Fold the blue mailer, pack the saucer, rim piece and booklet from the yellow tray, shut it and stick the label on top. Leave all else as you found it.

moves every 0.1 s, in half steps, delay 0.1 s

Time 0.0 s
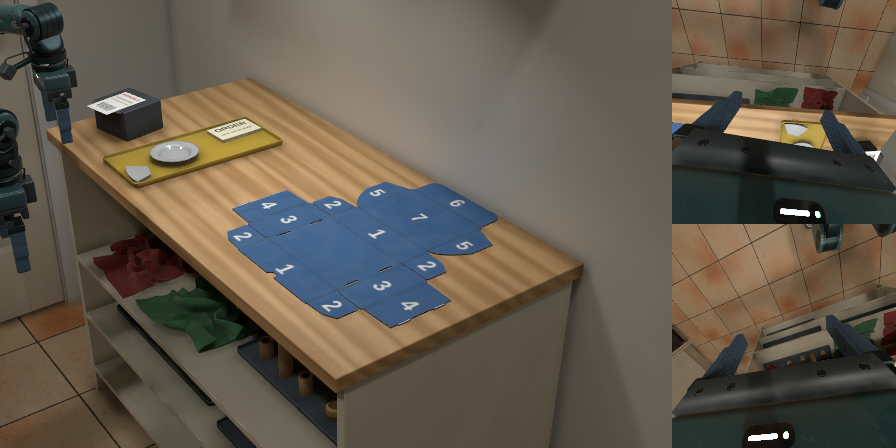C530 R375703580501600501453500588110e330655519 L366698685500600500452500588110e305654726

hold
E510507
E536523
E569544
E597561
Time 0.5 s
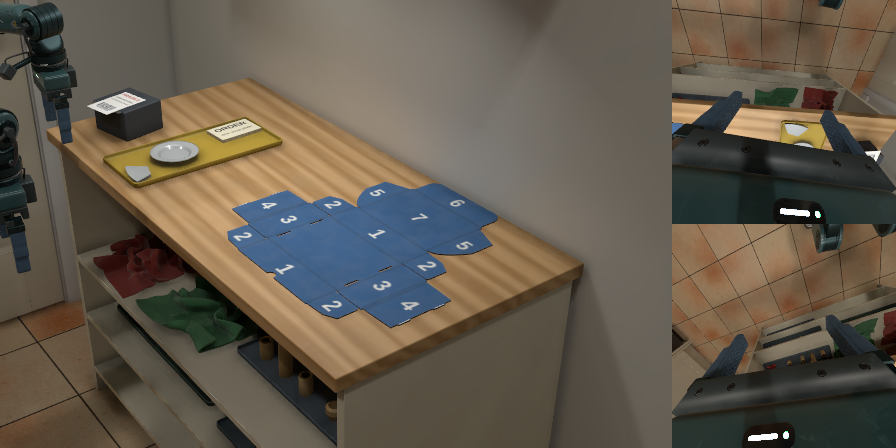C530 R375703580501600501453500588110e330655519 L366698685500600500452500588110e305654726

E607568
E596561
E566542
hold
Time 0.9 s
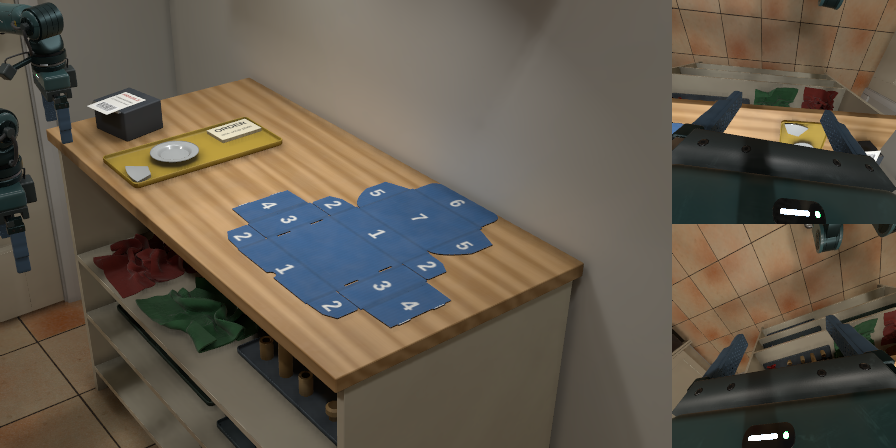C530 R375703580501600501453500588110e330655519 L366698685500600500452500588110e305654726

hold
hold
hold
hold
hold
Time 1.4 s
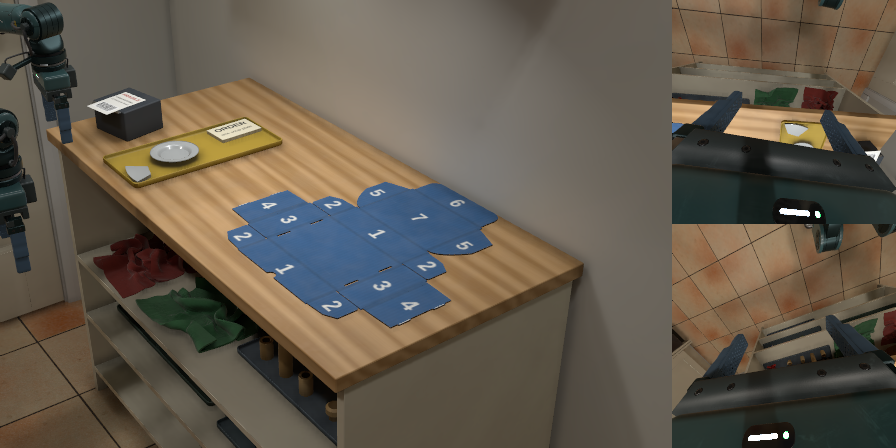C530 R375703580501600501453500588110e330655519 L366698685500600500452500588110e305654726

hold
B501499500
B502497501
B504494501
B506490501
B508487502
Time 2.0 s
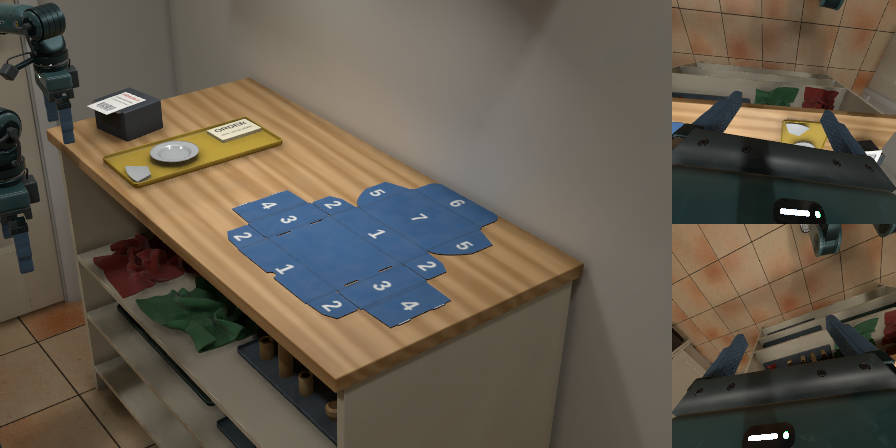C530 R376703579501600501452500588110e332655519 L368698684500600500452500588110e306654725

B509485502
B511483503
B512480503
B514477504
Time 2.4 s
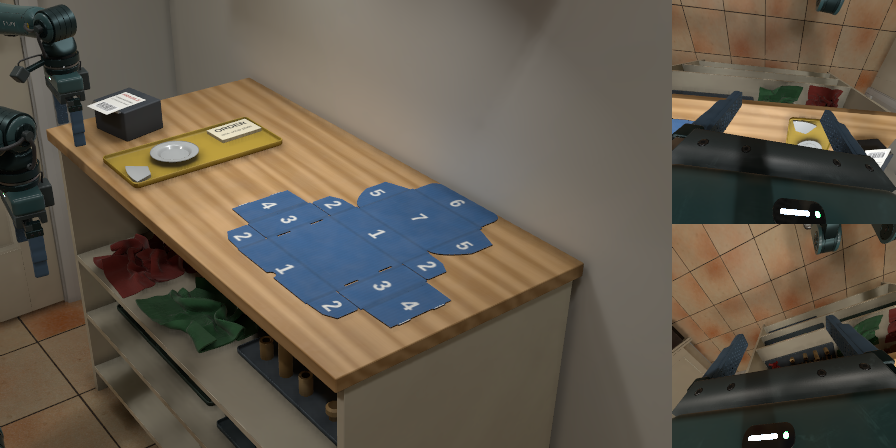C530 R383703576501600501452500588110e338655515 L374698681500600500452500588110e312654722

B516475504
B518473504
B518471504
B519468505
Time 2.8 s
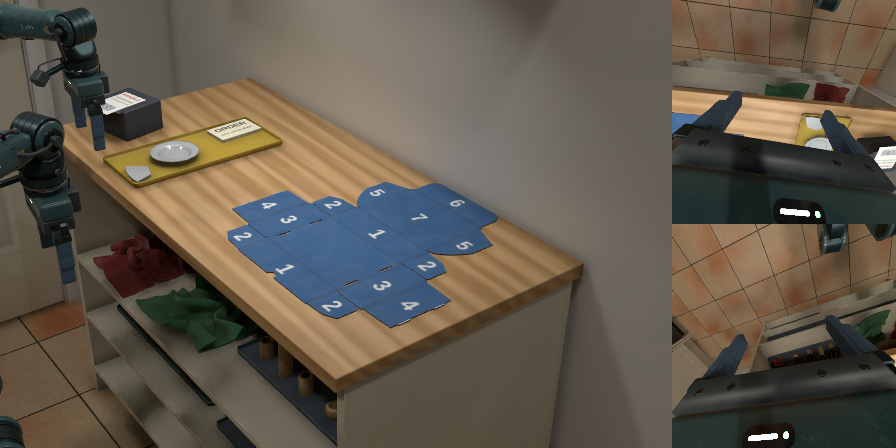C530 R395703572501600501451500587110e350655510 L385698676500600500451500587110e321654717

B521466505
B522465505
B523464506
B524463506
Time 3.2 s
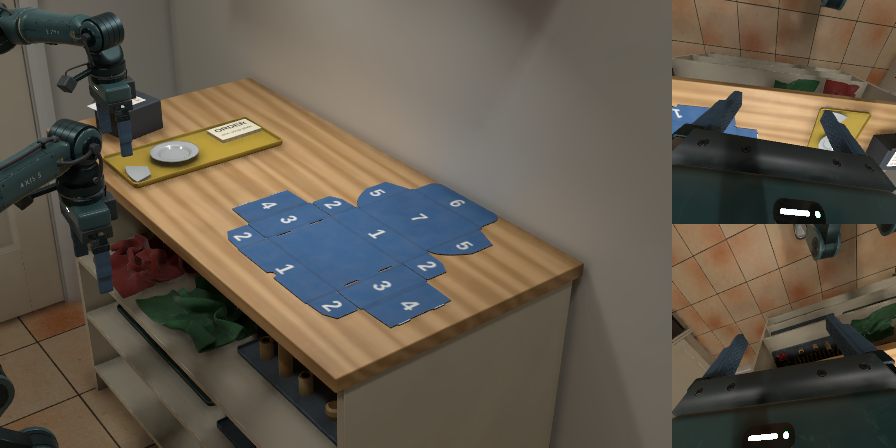C530 R411703565500600501450500586110e366655504 L399698669500600500449500586110e334654709

B524461506
B525460506
B525460506
B526460506
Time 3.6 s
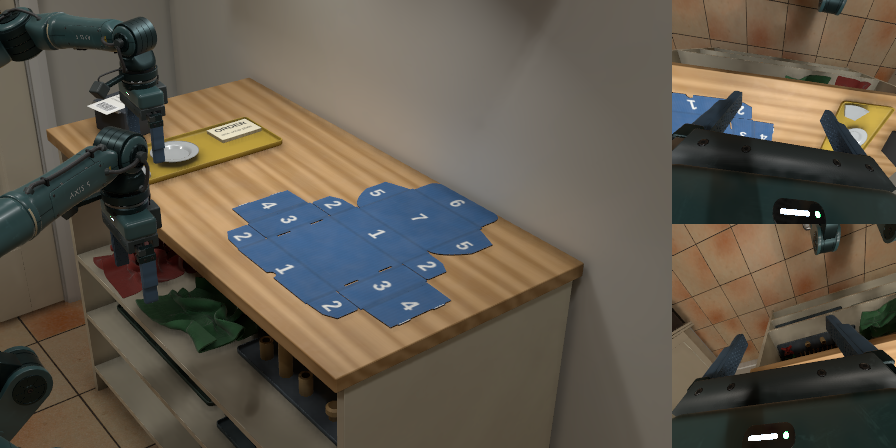C530 R429703558501600501448499585110e385655496 L415698662500600500448500585110e349654701

B526459506
B526459507
B526459507
B525460506
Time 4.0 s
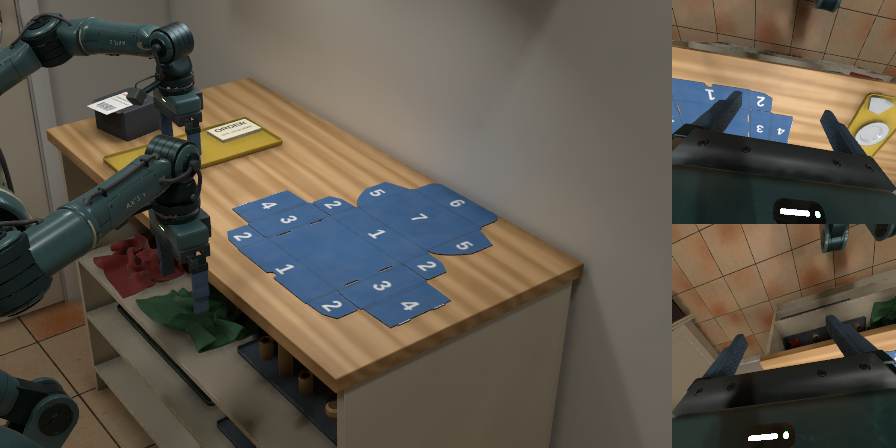C530 R450703551500600501446499584110e411655487 L434698654500600500446500584110e370654691

B525460506
B525461506
B524461506
B523463505
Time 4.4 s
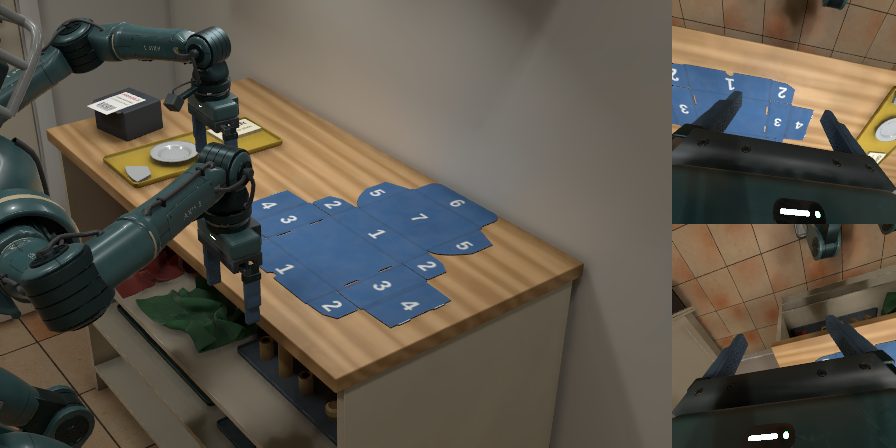C530 R467703545500600501445499583110e426655481 L449698649500600500445500583110e382654685

B522464505
B522466505
B520468505
B519470505
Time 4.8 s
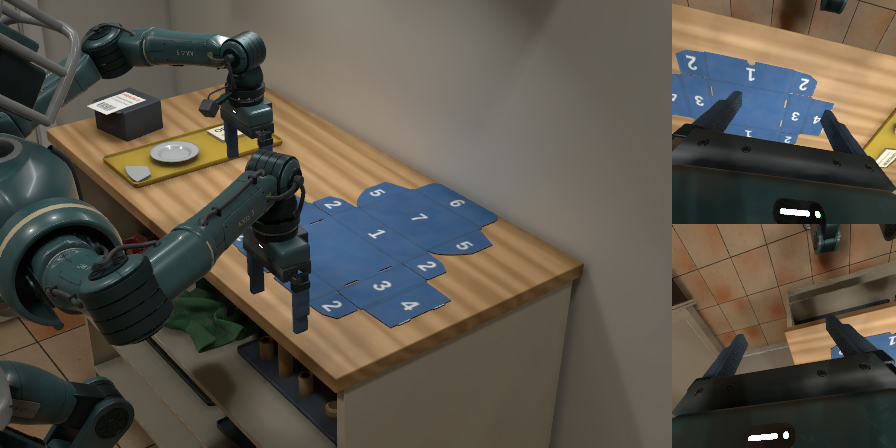C530 R483703540500600501444499583110e444655475 L464698643500600500443500582110e397654678

B518471505
B517473504
B515476504
B513479503
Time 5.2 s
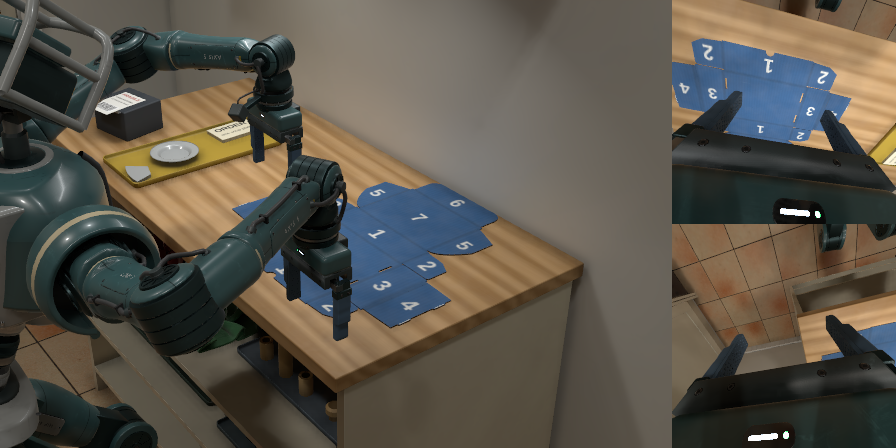C530 R497703536500600501443499582110e458655470 L476698639500600500442500582110e409654673

B512481503
B510484502
B509486502
B507489502
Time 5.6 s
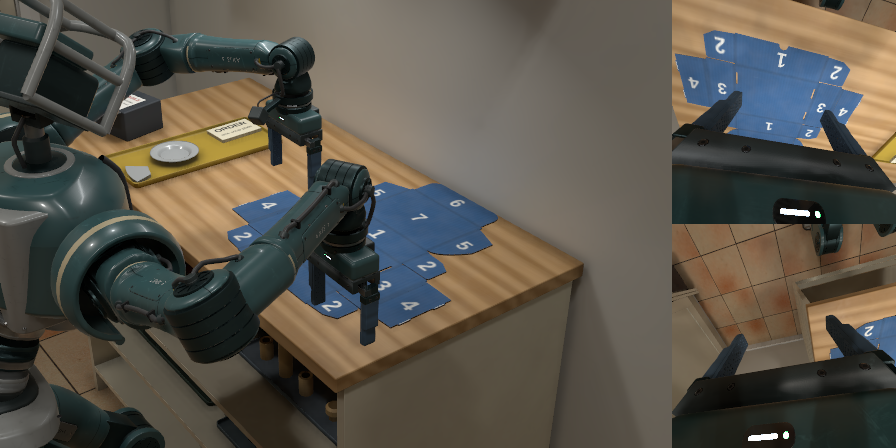C530 R505703533500600501442499581110e468655467 L484698636500600500442500581110e417654669

B505492502
B503495501
hold
hold
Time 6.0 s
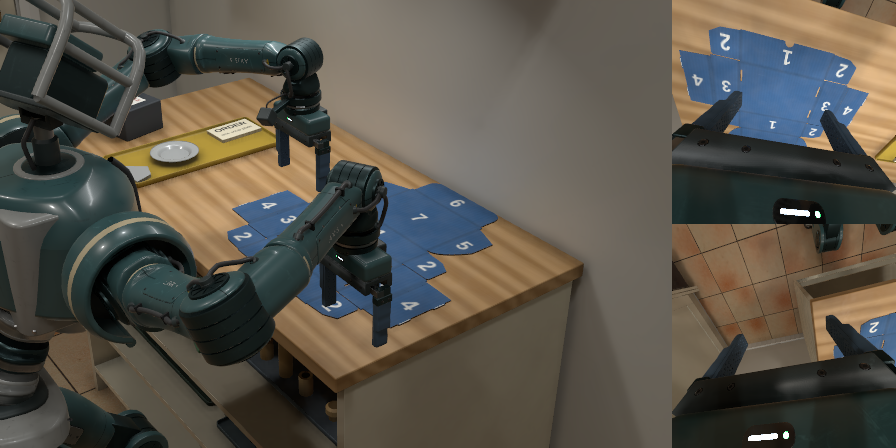C530 R509703532500600501442499581110e473655466 L487698635500600500441500581110e421654668

hold
hold
hold
R502502499503502501500
R503504501505504501500
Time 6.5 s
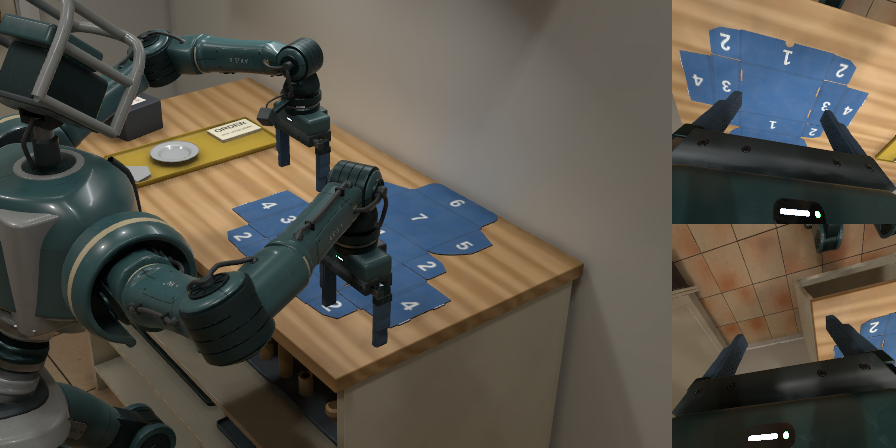C530 R509703532500600501442499581110e473655466 L487698635500600500441500581110e421654668

R505508501508506502500
R507510503510508505500e505532490
R508512505513510506500e507540489
R508516509516510507500e510548489
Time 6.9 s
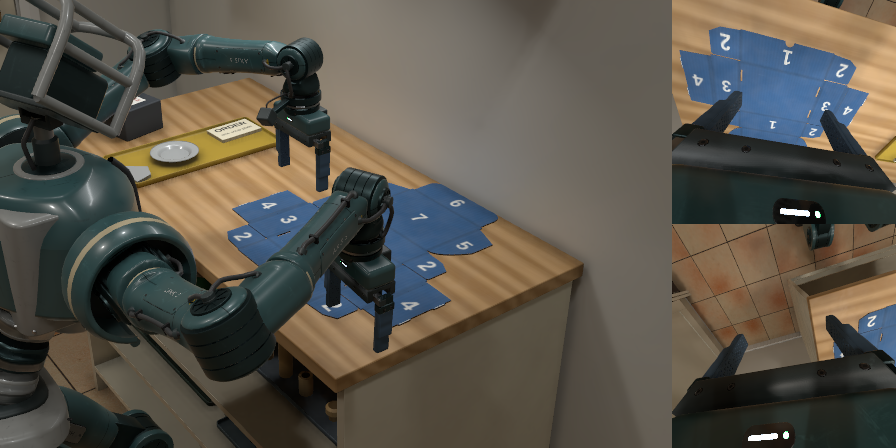C530 R510705533498600508446492584110e473659464 L487698635500600500441500581110e421654668

R508518514516510507500e511550491
R508522521517510509500e516556495
R509522530518508510500e523558503
R507522538518506510500e530560510
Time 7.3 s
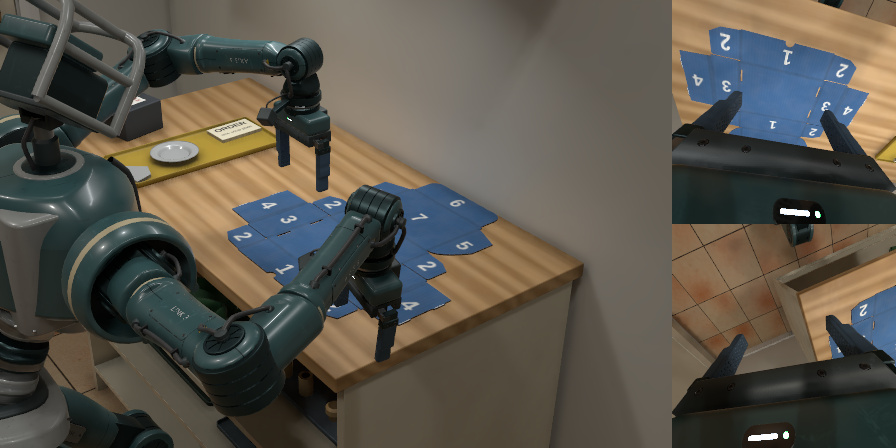C530 R512709536493598520453479586110e475670463 L487698635500600500441500581110e421654668

R507520547516504511500
R506518557513502511500
R503516563513498511500e545546536 Le498500501
R500510570511496510500e548538541
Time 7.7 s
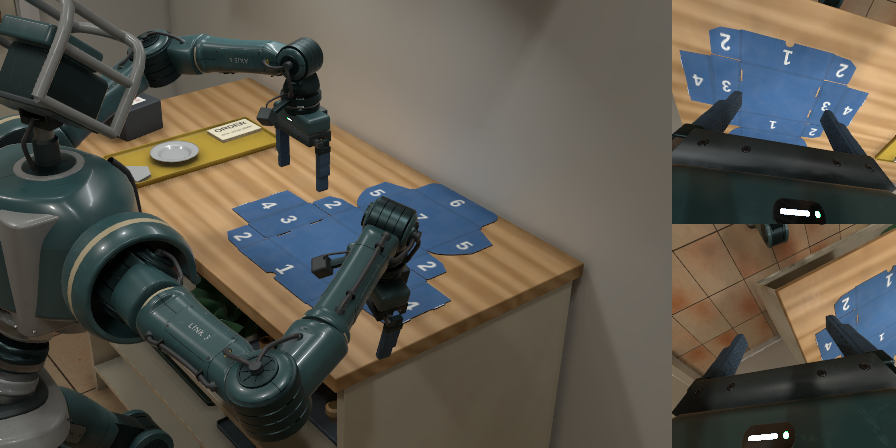C530 R513714548484593532457464583110e485685468 L487698635500600500441500581110e421655668

R497504576509494507500e550524549
R495502580503492505500e552516555
R494496579500490500500e550504561
R491492575496490498500e549492566
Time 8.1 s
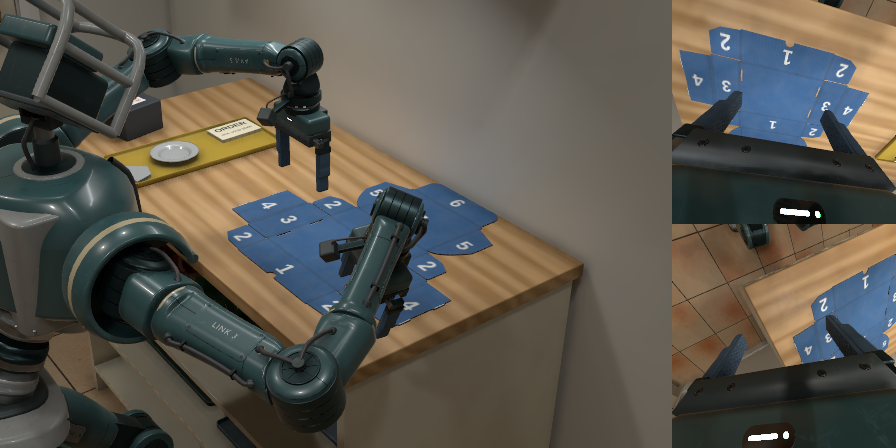C530 R512714563479591535455460580110e493688477 L487698635500600500441500581110e421655668

R491488571495490496500e544480565
R491486566493492492500e538474563
R491484559491492489500e532466560 Le500500500
R491484552490494487500e525462557
